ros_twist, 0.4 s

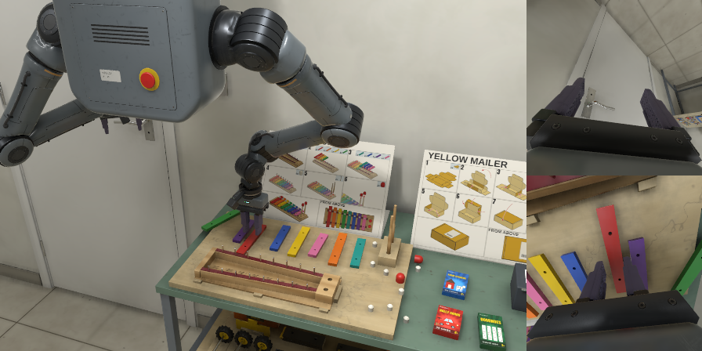R 273 -113 63, 0 0 -100, 6 100 0, 31. L 347 365 313, 39 27 -88, -57 82 0, 94. Base. Camera -972 -651 944, 83 33 -46, 36 -93 -3

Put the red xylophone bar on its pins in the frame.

right_twist: {linear: {x: -0.001, y: 0.004, z: -0.022}, angular: {x: 0.00, y: 0.00, z: 0.00}}
right_gripper: {position: 0.031}
left_twist: {linear: {x: 0.000, y: 0.000, z: 0.000}, angular: {x: 0.00, y: 0.00, z: 0.00}}
left_gripper: {position: 0.094}
cmd_vel: {linear: {x: 0.000, y: 0.000}, angular: {z: 0.000}}
